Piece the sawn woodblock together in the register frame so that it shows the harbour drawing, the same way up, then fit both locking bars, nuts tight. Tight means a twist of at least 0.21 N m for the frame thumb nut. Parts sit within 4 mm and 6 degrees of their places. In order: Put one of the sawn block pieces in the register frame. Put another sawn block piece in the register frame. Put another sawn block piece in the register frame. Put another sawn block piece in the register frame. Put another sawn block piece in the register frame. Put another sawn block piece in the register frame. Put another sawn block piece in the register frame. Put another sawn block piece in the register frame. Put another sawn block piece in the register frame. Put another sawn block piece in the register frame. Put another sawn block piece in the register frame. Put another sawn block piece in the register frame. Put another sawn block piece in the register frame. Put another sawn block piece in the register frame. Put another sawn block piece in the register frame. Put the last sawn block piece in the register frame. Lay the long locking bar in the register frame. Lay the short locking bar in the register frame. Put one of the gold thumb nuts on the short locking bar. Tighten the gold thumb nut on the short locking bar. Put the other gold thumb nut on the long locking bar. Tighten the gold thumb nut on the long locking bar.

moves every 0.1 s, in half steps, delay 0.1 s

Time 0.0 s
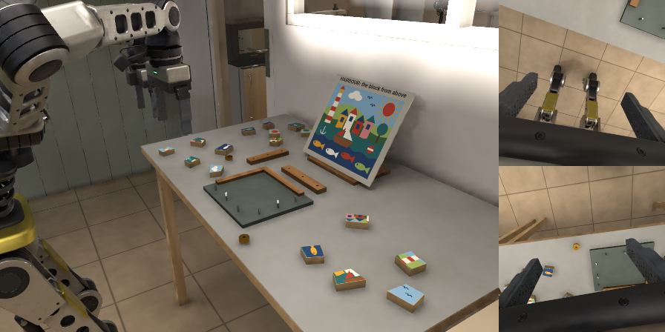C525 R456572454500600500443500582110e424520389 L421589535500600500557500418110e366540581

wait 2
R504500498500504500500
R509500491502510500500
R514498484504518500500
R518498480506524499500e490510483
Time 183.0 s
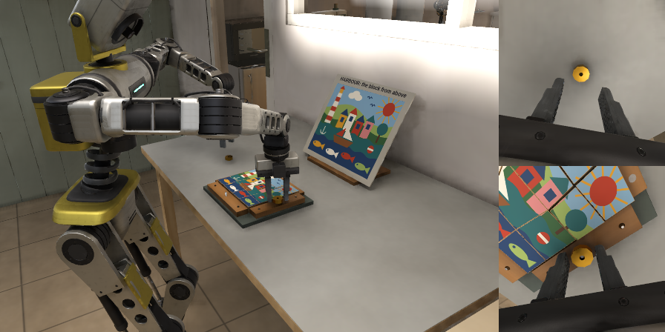C525 R511643495500600500598500521035e482562434 L472637587500600500454500411047e417561629

R500500500500386500500
R500500500500386502500
R500500500500386502500
R500500500500386500500
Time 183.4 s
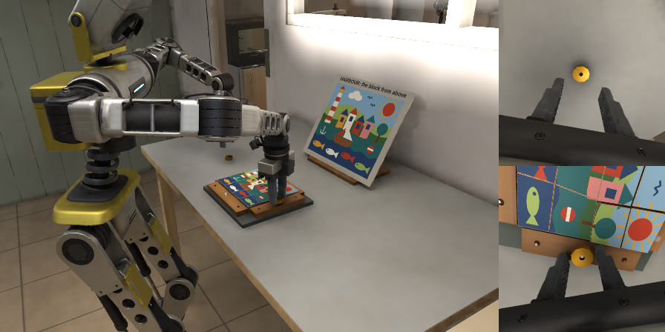C525 R511643495500600500549500587035e482563434 L472637587500600500454500411047e418561629

R500502500500386500500e500496502
R500500500500386500500
R500500500500394500500
R500500500500434500500
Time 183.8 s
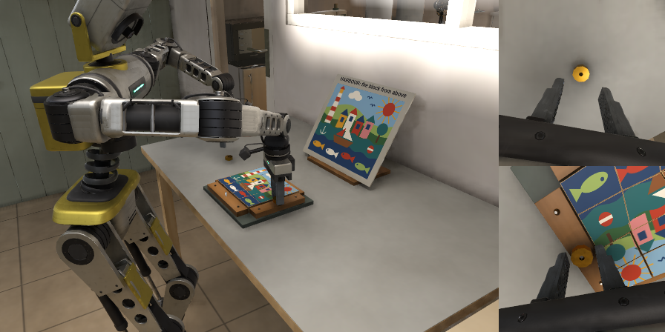C525 R512643495500600500467500594035e482563434 L472637587500600500454500411047e418561629

R500500500500476500480
hold
R500500500500500500500
hold
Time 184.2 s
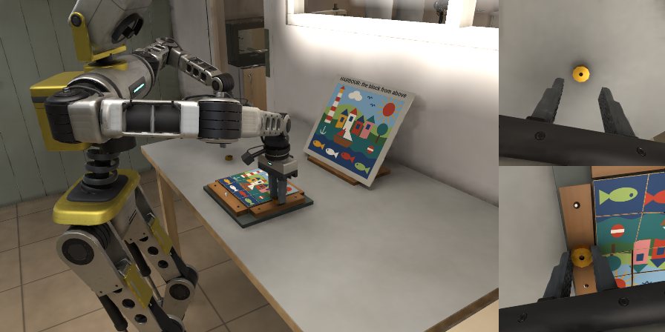C525 R512643495500600500441500580025e482564434 L472637587500600500454500411047e418561629

R500500500500508500500
R500500500500548500500
R500500500500590500500
R500500500500608500500
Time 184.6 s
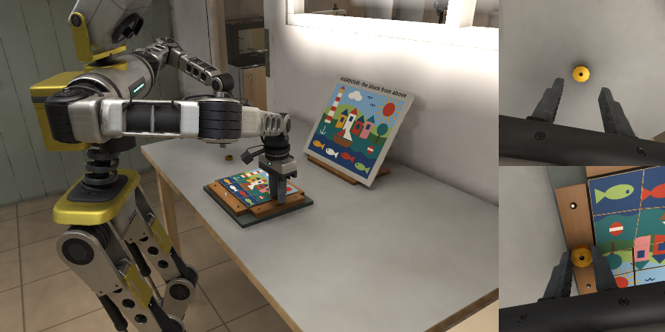C525 R512643495500600500453500588025e482564434 L472637587500600500454500411047e418561629

R500500500500612500500
R500500500500614500500
R500500500500614500500e500490502
R500500500500614500500
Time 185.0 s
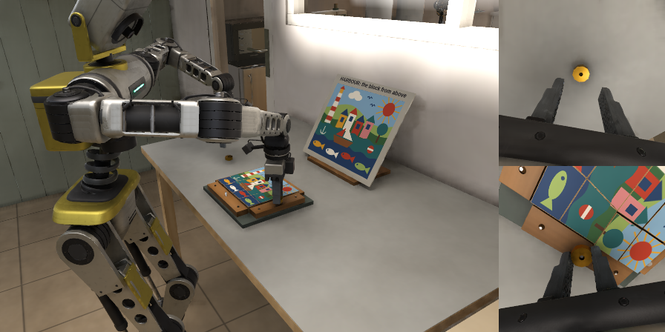C525 R512643495500600500532500595025e482564434 L472637587500600500454500411047e418561629

R500500500500614500500
R500500500500614500500
R500500500500614500500
R500500500500614500500
